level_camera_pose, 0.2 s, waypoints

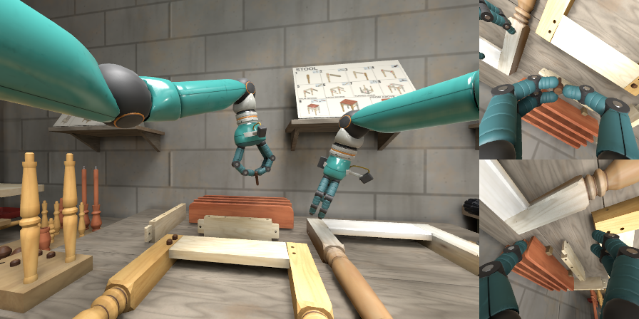R 237 134 512, -23 93 28, -54 12 -83, 98, tips 0 -58 145, 12 56 147, -12 57 147. L 47 49 501, 17 98 6, -93 18 -31, 5, tips 0 13 129, 12 -9 131, -12 -9 131. Base. Head 12 0. Camera 958, 0 1 100, 100 0 0
R559533378477593528446512417098t500500500i500500500m500500500 L512512375517598506407518469005t500500500i500500500m500500500 B500500500 E500500

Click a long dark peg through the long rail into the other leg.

R559534378477593528446511417099 L526531362507600501400507494001t500498499i500503499m500502499
